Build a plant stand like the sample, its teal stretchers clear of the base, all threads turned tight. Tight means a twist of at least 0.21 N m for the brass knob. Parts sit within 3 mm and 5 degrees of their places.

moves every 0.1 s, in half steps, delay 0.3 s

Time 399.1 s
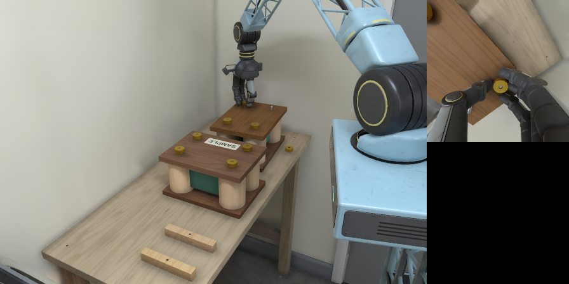C528 R527640619500600500479500598030t500476676i530508678m500530678r470512678e559501534

R498500501499540498500t500515495i500493497m500491498r500494497
R496500500502540499500t500524489i500488494m500486496r500490494
R499500498502540499500t500525488i500488494m500485496r500489495
R499498503500540500500i500491496m500483496
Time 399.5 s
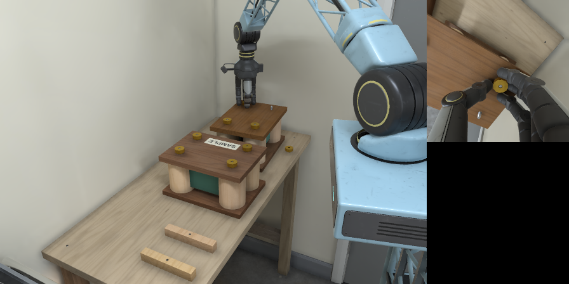C528 R526641620500600499504501600026t500479675i530505677m500529678r470508677e555501533

R500498504500540500500t500521490m500481495
R500498504500542500500
R500498504500542500500r500499500
R501498506500540500500i500499500m500480495r500499500
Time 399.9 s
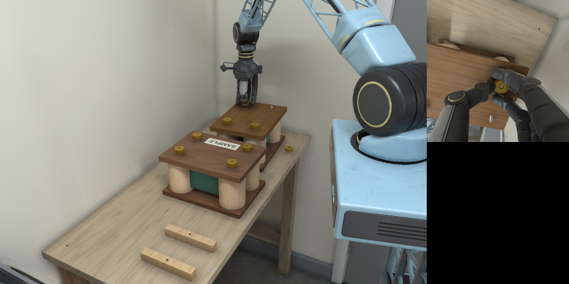C528 R526641619500600500532500595023t500483674i530493672m500530678r470497672e551501531

R501498506500538500500
R500498504499530498500
R503498505499522498500
R503498505500516500500e504502502
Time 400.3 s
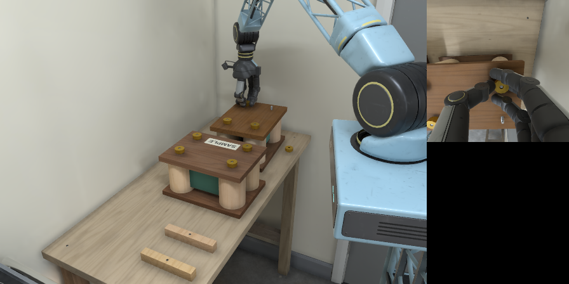C528 R525641619500600500559500581024t500483674i530492672m500530678r470496672e547502530

R502498503498514501500
R503498505498514501500
R502498503500514500500
R502498503500514500500
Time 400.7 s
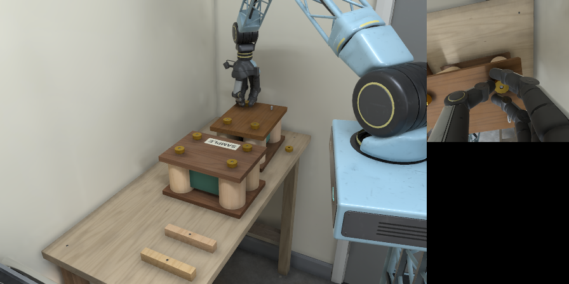C528 R525641620500600500567500575024t500483674i530492672m500530678r470496672e546502530

R503498505500514500500
R503498505498514501500m500479494r500499500
R505498504498516501500
R505498504500516500500
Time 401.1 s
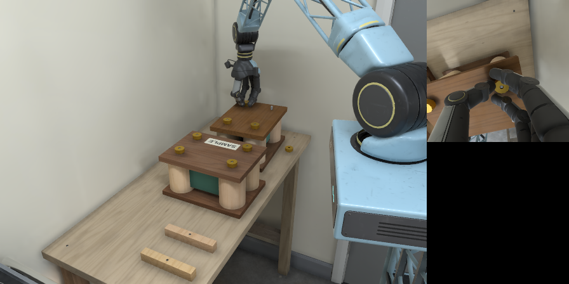C528 R525641620501600500574499567023t500483674i530492672m500530678r470496672e545503529

R505498504500514500500
R505498504500514500500
R505498504498514501500
R500500500500498500500
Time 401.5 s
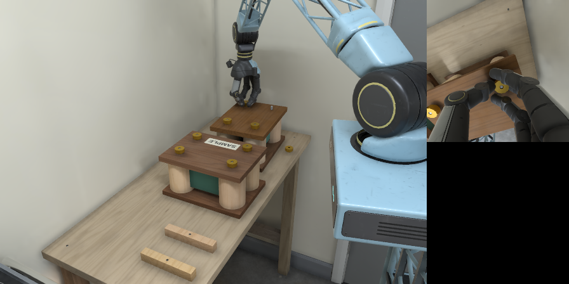C528 R525641620501600500580499560023t500483674i530492672m500530678r470495672e544503529

hold
hold
hold
hold
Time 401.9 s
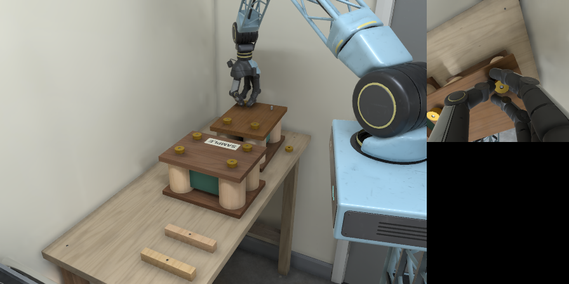C528 R525641620501600500580499559023t500484674i530492672m500531678r470495672e543503529

R503500501498510501500
R501498502498520501500
R501498502500526500500
R501498502500526500500t500520491i500499500m500477493
R503498501500526500500
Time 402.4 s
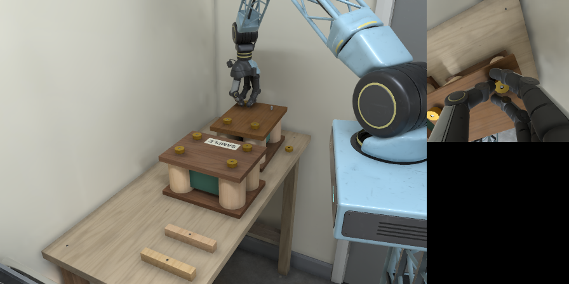C528 R525641620501600500584499554023t500484674i530492672m500531678r470495672e542503529

R503498501498526501500
R502498499499526503500
R502498499501524502500
R502498499500518500500
